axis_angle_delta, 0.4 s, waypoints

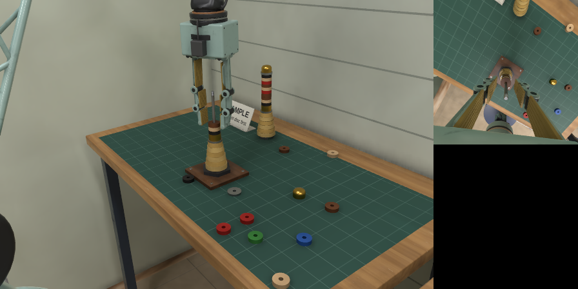R 314 -614 971, 0 0 -100, -91 -42 0, 54. Camera -501 -74 1343, 75 -50 -42, -57 -82 -4

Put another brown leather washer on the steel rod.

position: -2.9 4.6 1.2; rotation: -0.93 -0.36 0.03 0.1
